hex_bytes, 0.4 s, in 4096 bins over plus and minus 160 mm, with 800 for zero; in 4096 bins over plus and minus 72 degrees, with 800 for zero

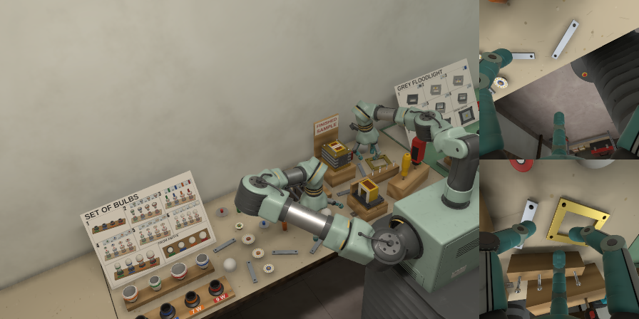R 421 1280 1517, 19 98 1, 98 -19 3, 42, tips 0 -41 147, 20 11 147, -20 12 146. L 124 1195 1079, 0 100 0, 90 0 44, 142, tips 0 112 126, 61 -35 147, -62 -36 147. Base. Camera 1344, -7 63 77, 99 12 0

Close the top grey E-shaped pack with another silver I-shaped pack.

7647A87F3839764BE2CA980088F8027DF7ED7F481A7F47F1800800800800800800000800800800800800800800800800800800800
